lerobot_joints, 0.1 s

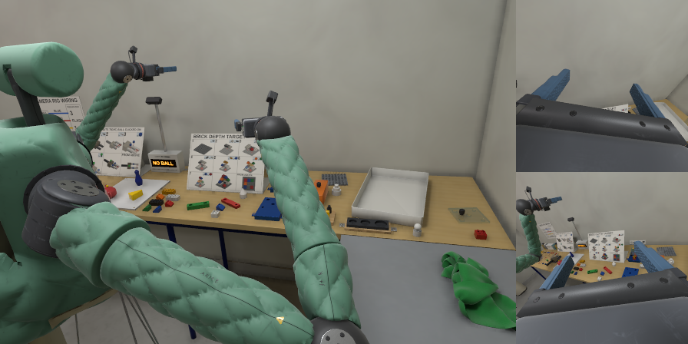R joints 59 55 -45 134 -90 31 4, 611 -57 502, 31 95 -10, 95 -32 -6, 110. L joints -6 68 51 136 -140 76 39, 547 633 628, 93 37 -7, 37 -93 -2, 110. Torso joints 704. Base. Camera 133 -950 767, 43 82 -39, 87 -49 -9
{"right_j1.pos": 59.4, "right_j2.pos": 55.2, "right_j3.pos": -44.6, "right_j4.pos": 134.1, "right_j5.pos": -90.1, "right_j6.pos": 30.9, "right_j7.pos": 4.3, "right_grip.pos": 100, "left_j1.pos": -5.7, "left_j2.pos": 68.0, "left_j3.pos": 51.2, "left_j4.pos": 136.1, "left_j5.pos": -140.1, "left_j6.pos": 75.6, "left_j7.pos": 38.9, "left_grip.pos": 100, "t1.pos": 704.0, "forward.pos": 0.0, "left.pos": 0.0, "turn_left.pos": 0.0}

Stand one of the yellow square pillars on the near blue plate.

{"right_j1.pos": 59.5, "right_j2.pos": 53.0, "right_j3.pos": -47.8, "right_j4.pos": 132.2, "right_j5.pos": -96.9, "right_j6.pos": 33.5, "right_j7.pos": 7.9, "right_grip.pos": 90, "left_j1.pos": -5.6, "left_j2.pos": 68.0, "left_j3.pos": 51.2, "left_j4.pos": 136.1, "left_j5.pos": -140.1, "left_j6.pos": 75.6, "left_j7.pos": 39.0, "left_grip.pos": 100, "t1.pos": 703.9, "forward.pos": 0.0, "left.pos": 0.1, "turn_left.pos": 0.0}
